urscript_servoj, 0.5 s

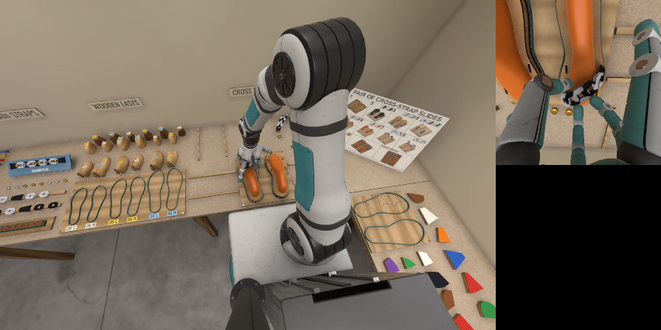R joints -15 25 129 -1 27 -22, 442 100 107, -1 -1 -100, 79 61 -2, 38, tips 0 -27 147, 105 -34 136, 16 22 147, -16 22 147, -106 -34 136. Torso joints 773. Base. Camera 7 178 862, 49 -7 -87, -15 -99 0
servoj([-0.2563, 0.4331, 2.2521, -0.0105, 0.4692, -0.3877])
rq_move(194)
set_thumb([0.000, -0.027, 0.147])
set_index([0.105, -0.034, 0.136])
set_middle([0.016, 0.022, 0.147])
set_ring([-0.016, 0.022, 0.147])
set_little([-0.106, -0.034, 0.136])
set_torso([0.773])
set_base([0.000, 0.000, 0.0000])

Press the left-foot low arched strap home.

servoj([-0.2409, 0.4595, 2.2846, -0.0009, 0.3952, -0.4090])
rq_move(196)
set_thumb([0.000, -0.026, 0.146])
set_index([0.113, -0.037, 0.128])
set_middle([0.015, 0.021, 0.147])
set_ring([-0.016, 0.022, 0.146])
set_little([-0.111, -0.036, 0.131])
set_base([0.000, 0.000, -0.0001])
